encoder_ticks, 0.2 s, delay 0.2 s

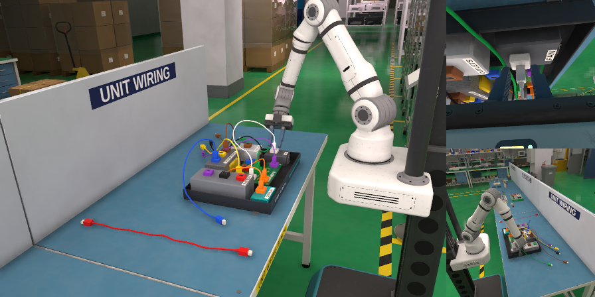R joints 30 32 126 43 54 -156, 419 -64 84, -1 64 -77, -100 -1 0, 30. Torso joints 495. Base. Camera 25 1320 636, 38 -85 -37, -92 -40 -4
2387,2411,3483,2537,2661,271,30,495,0,0,2048

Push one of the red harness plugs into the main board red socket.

2409,2330,3474,2486,2703,354,30,495,0,0,2048
